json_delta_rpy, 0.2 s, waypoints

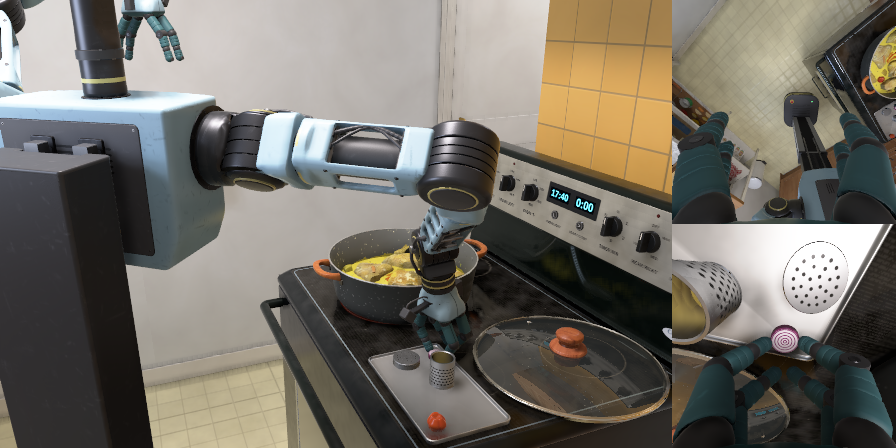R 323 -469 939, 14 -9 -99, 56 83 0, 26, tips 18 -20 131, 19 22 131, -19 10 129, -19 -10 129. L 452 218 1460, 0 0 -100, 0 -100 0, 112, tips 19 66 131, 19 -66 131, -19 -66 131, -19 66 131. Base. Camera -644 -611 1535, 88 32 -34, 34 -94 -2

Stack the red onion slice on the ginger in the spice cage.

{"right": {"position": {"x": 0.0, "y": -0.7, "z": 14.2}, "rotation": {"roll": -0.1, "pitch": -0.1, "yaw": 0.0}, "grip": 0.10, "thumb": {"thumb_x": 0.1, "thumb_y": 5.0, "thumb_z": -1.2}, "index": {"index_x": 0.0, "index_y": -8.5, "index_z": -2.0}, "middle": {"middle_x": 0.0, "middle_y": -0.1, "middle_z": 0.0}, "ring": {"ring_x": 0.0, "ring_y": 0.1, "ring_z": 0.0}}, "left": {"position": {"x": -0.4, "y": -0.2, "z": 0.2}, "rotation": {"roll": -0.1, "pitch": -0.1, "yaw": 0.0}}, "base": {"forward": 0.1, "left": 0.0, "turn_left": 0.0}}
